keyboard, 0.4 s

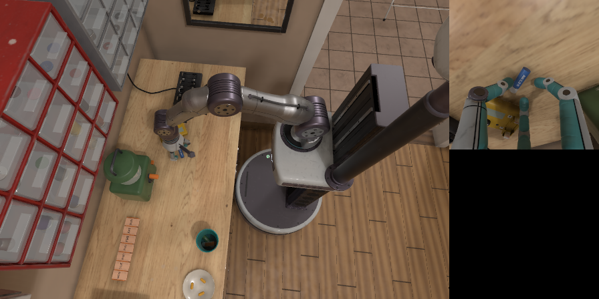R -184 968 384, 0 100 0, -93 0 -37, 36, tips 0 -25 123, 21 12 123, -21 12 123. Camera 996, 0 93 37, 100 0 0

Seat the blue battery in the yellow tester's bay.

> f11 s1
